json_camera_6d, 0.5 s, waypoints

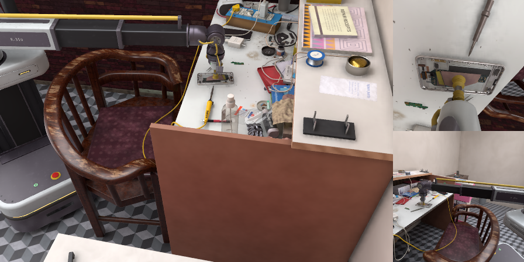R 77 -213 1539, 4 70 71, -93 28 -22, 40. Camera 950, -4 -70 -71
{"arm": {"position": [0.077, -0.213, 1.539], "rotation": [0.354, 0.655, -0.668, -0.935, 0.276, -0.224], "gripper": 0.040}}

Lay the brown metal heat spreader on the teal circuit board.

{"arm": {"position": [0.072, -0.244, 1.508], "rotation": [0.354, 0.658, -0.665, -0.934, 0.278, -0.223], "gripper": 0.040}}
